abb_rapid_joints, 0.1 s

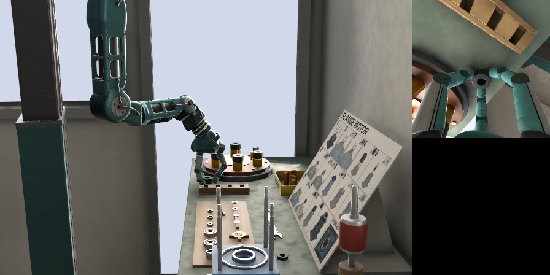R joints -30 -10 98 -31 -61 -128, 355 100 16, 0 0 -100, -97 24 0, 34, tips 0 -25 153, 22 13 153, -22 13 153. Torso joints 777. Camera -9 -1375 505, 23 95 -23, 97 -24 -2
MoveAbsJ [-29.6,-9.7,98.0,-30.7,-60.7,-127.6], vmax, fine, tool0;
g_MoveTo 34.2;
Set_thumb [0.0,-24.7,153.0];
Set_index [22.3,12.9,152.8];
Set_middle [-22.3,12.9,152.8];
Set_torso [777.5];

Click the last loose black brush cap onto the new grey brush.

MoveAbsJ [-29.6,-9.7,97.9,-30.7,-60.7,-127.5], vmax, fine, tool0;
g_MoveTo 16.8;
Set_thumb [0.0,-13.8,148.0];
Set_index [8.3,4.9,145.9];
Set_middle [-8.3,4.4,145.9];
